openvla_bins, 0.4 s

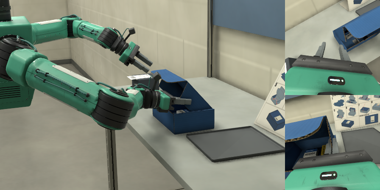R 169 24 1702, 94 6 33, 31 24 -92, 2. L 23 -123 1945, 81 57 12, -27 55 -79, 47. Base. Camera 602, -3 -96 -27

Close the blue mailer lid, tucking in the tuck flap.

128 128 128 128 128 128 0 132 109 114 151 151 177 141 128 128 128
